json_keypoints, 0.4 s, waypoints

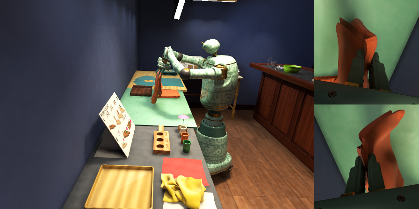R 571 -109 317, 35 1 -94, -94 2 -35, 7. L 569 99 313, 34 0 -94, 94 1 34, 9. Base. Camera 607 1950 691, -1 -94 -33, -100 0 4
{"right": {"points": [528.8, -109.4, 429.6, 583.1, -108.9, 321.7, 558.3, -108.4, 312.5]}, "left": {"points": [528.8, 99.0, 426.1, 582.7, 99.4, 317.9, 555.2, 99.0, 308.1]}, "base": [0.0, 0.0, 0.000]}

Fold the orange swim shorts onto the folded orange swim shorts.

{"right": {"points": [528.4, -109.5, 430.1, 582.4, -109.0, 322.1, 558.7, -108.5, 313.3]}, "left": {"points": [528.5, 99.1, 426.5, 580.7, 99.6, 317.7, 556.8, 99.3, 309.2]}, "base": [0.1, 0.3, 0.000]}
